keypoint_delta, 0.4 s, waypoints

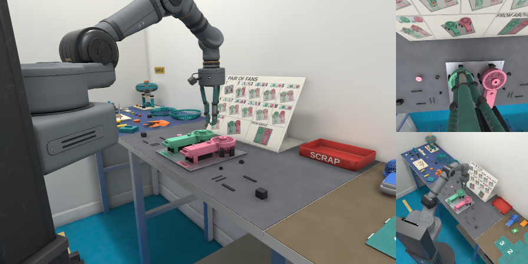R 50 222 979, 0 100 1, 98 0 -22, 20. Base. Camera 319, -1 26 96, 100 3 0

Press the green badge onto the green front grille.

R463504475509500495489500500 B500500500
